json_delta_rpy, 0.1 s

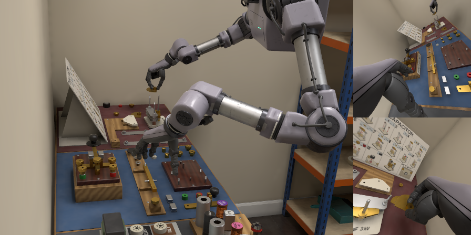R 396 -597 150, 6 -2 -100, 98 -20 6, 13, tips 15 32 124, 22 60 125, 5 59 125, -12 42 56, -28 39 52. L 369 289 189, 3 -4 -100, -64 77 -5, 96, tips 15 12 123, 26 -105 124, 5 -106 125, -16 -106 122, -40 -102 103. Base. Camera 390 1381 721, -5 -94 -34, -100 3 5

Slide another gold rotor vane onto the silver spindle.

{"right": {"position": {"x": -3.2, "y": 16.5, "z": 6.1}, "rotation": {"roll": -0.1, "pitch": 0.0, "yaw": 0.4}, "grip": 0.00, "little": {"little_x": -0.3, "little_y": 1.2, "little_z": -1.0}}}
